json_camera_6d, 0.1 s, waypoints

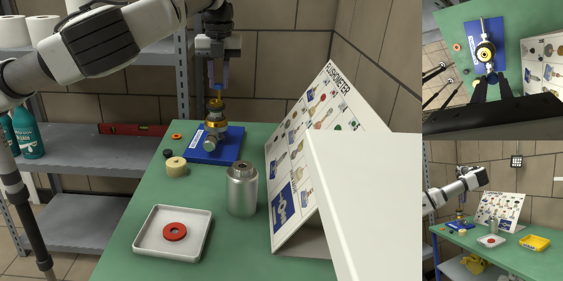R 20 -149 842, 2 88 48, 99 3 -10, 24. Base. Camera 477, -1 -88 -47
{"arm": {"position": [0.020, -0.149, 0.842], "rotation": [0.106, -0.479, 0.871, 0.994, 0.033, -0.103], "gripper": 0.024}, "base": [0.000, 0.000, 0.000]}

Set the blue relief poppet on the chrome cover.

{"arm": {"position": [0.029, -0.124, 0.792], "rotation": [0.099, -0.473, 0.876, 0.995, 0.027, -0.097], "gripper": 0.014}, "base": [0.000, 0.000, 0.000]}
